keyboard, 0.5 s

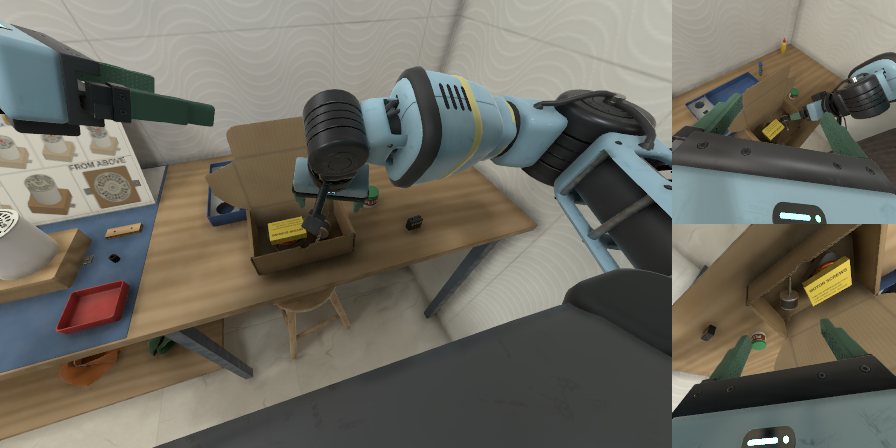R -13 334 336, -6 91 40, -100 -8 4, 96. L -184 111 277, 52 49 70, 80 3 -60, 110. Base. Camera 1326, 0 76 65, 100 0 0

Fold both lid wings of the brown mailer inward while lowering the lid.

R> d35 r44 w31 k9 e17 j6 x9 L> a8 f14 w13 k11 e10 j14 x8
